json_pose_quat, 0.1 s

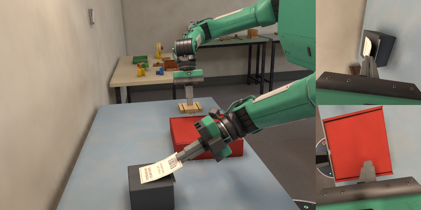R 505 -65 142, 0 34 -94, 100 0 -1, 0. L 581 295 114, 88 9 -46, -45 -4 -89, 0. Base. Camera 645 960 492, -2 -95 -32, -100 4 -6
{"right": {"position": [0.505, -0.065, 0.142], "rotation": [0.125, -0.697, -0.695, -0.122], "gripper": 0.000}, "left": {"position": [0.581, 0.295, 0.114], "rotation": [0.388, -0.632, 0.573, -0.348], "gripper": 0.000}, "base": [0.000, 0.000, 0.000]}

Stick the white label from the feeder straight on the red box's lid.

{"right": {"position": [0.505, -0.065, 0.143], "gripper": 0.002}, "left": {"position": [0.573, 0.289, 0.146], "rotation": [0.391, -0.630, 0.574, -0.347]}}
